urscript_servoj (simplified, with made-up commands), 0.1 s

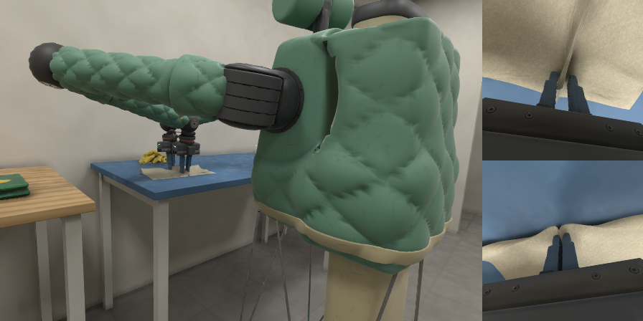R joints 98 21 -108 93 103 -77 -112, 776 34 817, -11 0 -99, 1 -100 0, 3. L joints 101 33 -109 119 -95 73 -94, 657 36 822, 11 0 -99, 0 -100 0, 17. Torso joints 546. Base. Camera -346 670 1040, 71 -69 -14, -69 -72 4
right: servoj([1.7141, 0.3734, -1.8824, 1.6206, 1.7931, -1.3400, -1.9629])
right: rq_move(248)
left: servoj([1.7623, 0.5782, -1.9099, 2.0737, -1.6613, 1.2810, -1.6437])
left: rq_move(215)
set_torso([0.546])
set_base([0.000, 0.000, 0.0000])

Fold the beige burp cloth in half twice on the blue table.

right: rq_move(252)
left: servoj([1.7631, 0.5803, -1.9081, 2.0839, -1.6584, 1.2838, -1.6369])
left: rq_move(212)
set_base([0.000, 0.000, -0.0001])
